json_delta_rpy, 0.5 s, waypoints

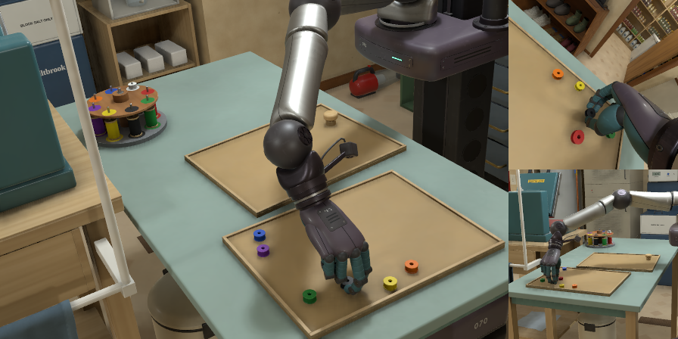R 587 482 803, 0 0 -100, -9 100 0, 14, tips 16 33 124, 24 62 125, 6 62 125, -10 41 63, -21 40 57. Base. Camera 1058 1156 1501, -38 -77 -51, -87 49 -10

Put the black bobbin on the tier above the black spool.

{"arm": {"position": {"x": 0.1, "y": -3.9, "z": 36.4}, "grip": 0.00, "thumb": {"thumb_x": 0.9, "thumb_y": 9.7, "thumb_z": -3.0}, "index": {"index_x": -1.2, "index_y": -7.0, "index_z": -1.9}, "middle": {"middle_x": 0.5, "middle_y": -5.9, "middle_z": -1.9}, "ring": {"ring_x": 0.0, "ring_y": 0.0, "ring_z": -4.5}, "little": {"little_x": 0.1, "little_y": 1.0, "little_z": -2.9}}, "base": {"forward": -0.1, "left": 0.6, "turn_left": 0.0}}
